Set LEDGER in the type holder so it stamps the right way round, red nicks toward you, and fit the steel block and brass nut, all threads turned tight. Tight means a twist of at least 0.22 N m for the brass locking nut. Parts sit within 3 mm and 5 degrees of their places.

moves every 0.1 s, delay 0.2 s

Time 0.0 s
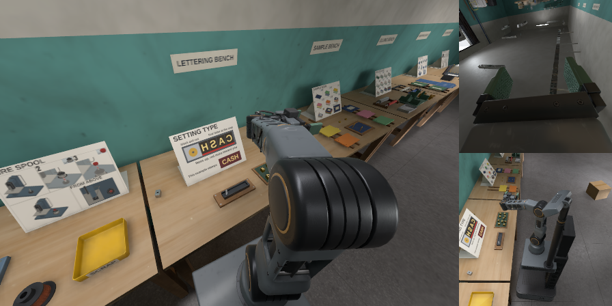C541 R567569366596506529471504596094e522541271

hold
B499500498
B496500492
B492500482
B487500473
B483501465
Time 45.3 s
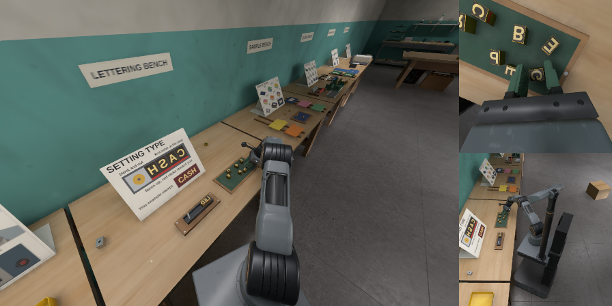C541 R525675419449585509517500599032e536591342

hold
hold
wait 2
R500491500
R500481500
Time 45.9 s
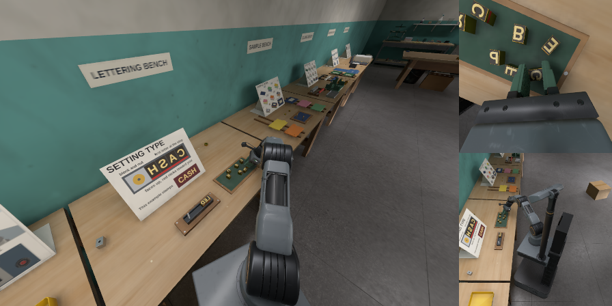C541 R525675419449585509517500599025e536590342

R498472498
R495469496499501500500
R491476493496506499500
R487487489493511497500
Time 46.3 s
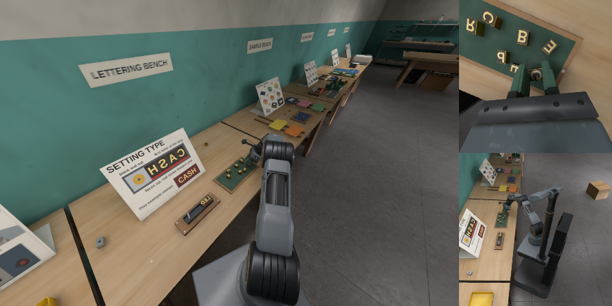C541 R525668418449585509517500599025e536586340

R483494486492514496500
R480496484492515496500
R479497483491516497500
R478498482491516496500
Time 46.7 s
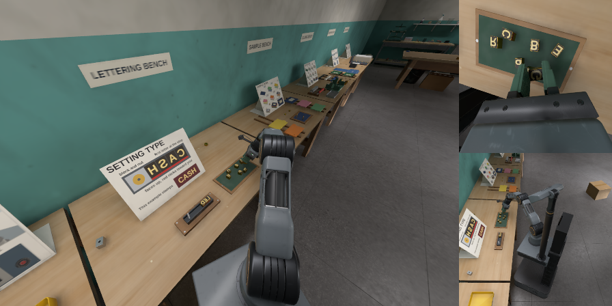C541 R520661415453588509529506596025e532577336

R479498482491515496500
R480498481492515496500
R480498481493516495500
R479498481495516494500
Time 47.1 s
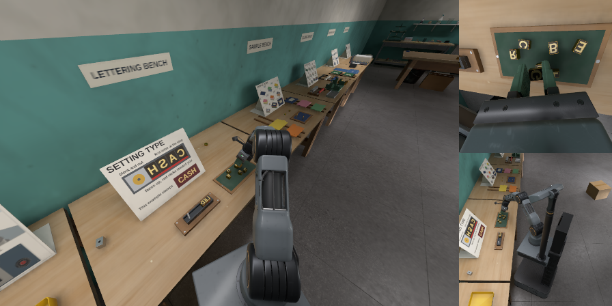C541 R510660406461592508554516582025e525569331

R480498481497516492500
R480499480498516491500
R481499479498515491500
R481499479498516491500
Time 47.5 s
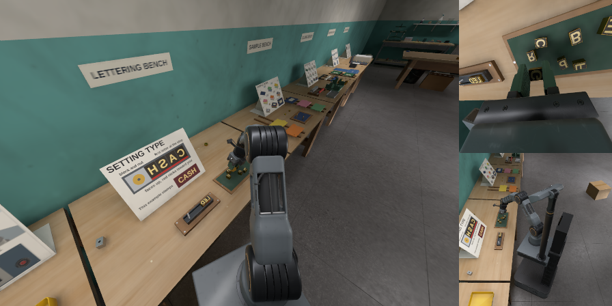C541 R501659398472595509574516565025e519562325

R481499479498516491500
R482499479498515491500
R483499479500516492500
R483499479502516493500
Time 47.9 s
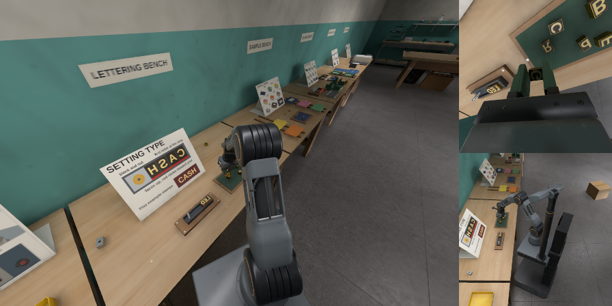C541 R493659390486598511588507547025e512558318

R483499478505516494500
R483499479507516494500
R483500479507516494500
R484500479506517494500
